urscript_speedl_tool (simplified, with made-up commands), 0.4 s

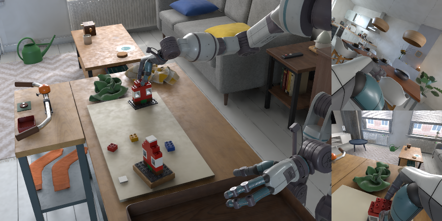R -159 889 1770, -41 90 -17, -37 1 93, 15, tips 21 32 153, 24 79 155, 9 56 79. L 160 743 824, -90 39 19, 29 22 93, 119, tips 21 14 152, 30 -130 154, 6 -130 154. Base. Camera 1030, -2 52 86, 100 4 0

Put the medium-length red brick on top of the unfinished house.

right: speedl(in_tool([-0.007, -0.001, 0.013, 0.00, 0.00, 0.00]), a=5)
right: rq_move(255)
right: set_thumb([0.000, 0.000, 0.000])
right: set_index([0.000, 0.000, 0.000])
right: set_middle([0.000, 0.000, 0.000])
left: speedl(in_tool([0.000, 0.000, 0.000, 0.00, 0.00, 0.00]), a=5)
left: rq_move(0)
left: set_thumb([0.000, 0.000, 0.000])
left: set_index([0.000, 0.000, 0.000])
left: set_middle([0.000, 0.000, 0.000])
set_base([0.000, 0.000, 0.000])
